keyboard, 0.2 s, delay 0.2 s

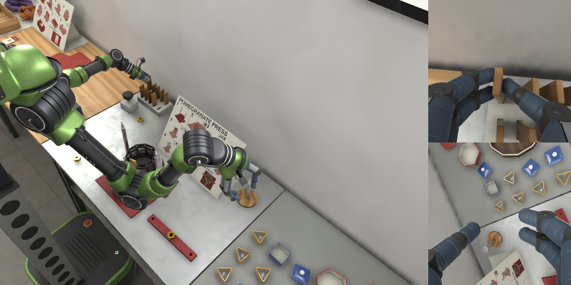R 140 814 535, 36 92 -12, -86 28 -43, 42, tips 0 -30 145, 12 29 147, -12 29 146. L -291 1159 1468, 42 74 53, 73 7 -67, 2, tips 0 9 145, 12 -11 146, -12 -10 147. Base. Camera 1291, 5 75 66, 100 -6 0

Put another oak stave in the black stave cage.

L> r34 s20 i3 q1 l9 x2
